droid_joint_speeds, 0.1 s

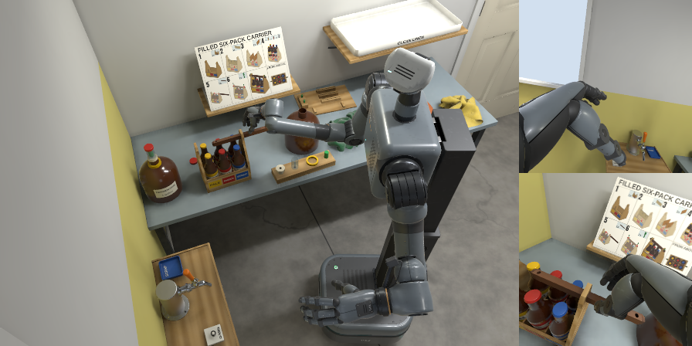R joints 6 12 -2 105 -20 -81 79, 575 -371 267, 34 10 -93, 37 -93 4, 31, tips 17 23 124, 26 71 125, 6 71 125, -13 41 66. L joints -11 19 79 141 82 -87 32, 312 513 554, 70 -46 -55, -69 -64 -34, 96, tips 17 13 122, 29 -106 123, 6 -107 125, -18 -107 121. Torso joints 855. Base. Camera 385 951 1565, 8 -63 -77, -100 -5 -6

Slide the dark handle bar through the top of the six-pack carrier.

[0.50, -0.02, -0.05, -0.42, 0.01, -0.13, 0.01, 0.67, 0.000, 0.000, 0.000, 0.002, -0.008, -0.010, 0.000, 0.000, 0.000, 0.000, 0.000, 0.000, 0.01, 0.01, -0.03, -0.01, -0.03, 0.01, 0.00, 0.00, 0.000, 0.000, 0.000, 0.000, 0.000, 0.000, 0.000, 0.000, 0.000, 0.000, 0.000, 0.000, 0.000, 0.000, 0.000, 0.00]
